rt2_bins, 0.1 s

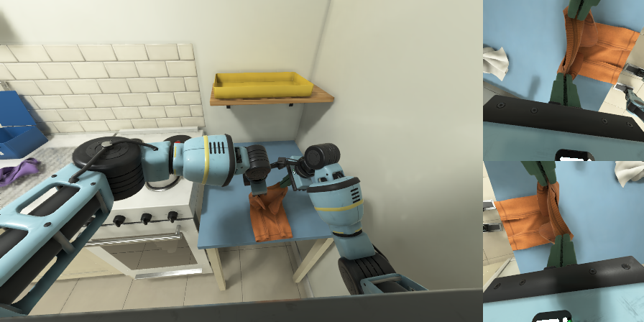R 514 -187 976, 31 30 -90, 94 8 35, 2. L 503 -85 974, 35 -12 -93, -94 -7 -34, 3. Base. Head -3 40. Camera 102 -4 1448, 76 -4 -64, -5 -100 0

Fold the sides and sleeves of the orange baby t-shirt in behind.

0 121 127 127 129 125 128 255 122 127 127 128 125 128 255 128 128 128 128 128
